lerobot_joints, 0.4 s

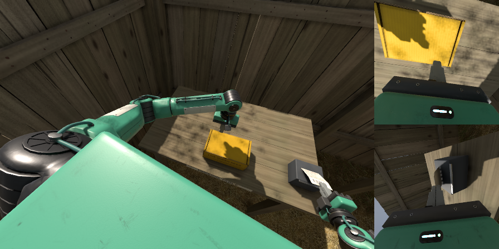R joints 66 73 -120 116 -43 -45 -145, 527 -377 937, 90 14 -42, -42 -7 -91, 0. L joints 52 25 -66 93 57 -97 -112, 577 93 947, -1 0 -100, -16 99 0, 0. Torso joints 784. Base. Camera 119 35 1567, 51 30 -80, 51 -86 0
{"right_j1.pos": 66.2, "right_j2.pos": 73.1, "right_j3.pos": -120.4, "right_j4.pos": 115.9, "right_j5.pos": -43.0, "right_j6.pos": -45.0, "right_j7.pos": -145.2, "right_grip.pos": 0, "left_j1.pos": 52.4, "left_j2.pos": 24.6, "left_j3.pos": -65.9, "left_j4.pos": 92.8, "left_j5.pos": 56.6, "left_j6.pos": -97.0, "left_j7.pos": -112.0, "left_grip.pos": 0, "t1.pos": 784.3, "forward.pos": 0.0, "left.pos": 0.0, "turn_left.pos": 0.0}

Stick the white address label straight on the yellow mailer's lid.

{"right_j1.pos": 69.6, "right_j2.pos": 71.5, "right_j3.pos": -120.1, "right_j4.pos": 123.0, "right_j5.pos": -33.7, "right_j6.pos": -49.8, "right_j7.pos": -154.2, "right_grip.pos": 0, "left_j1.pos": 52.4, "left_j2.pos": 24.6, "left_j3.pos": -65.9, "left_j4.pos": 92.5, "left_j5.pos": 56.6, "left_j6.pos": -96.9, "left_j7.pos": -112.1, "left_grip.pos": 0, "t1.pos": 784.7, "forward.pos": -0.1, "left.pos": 0.1, "turn_left.pos": 0.0}
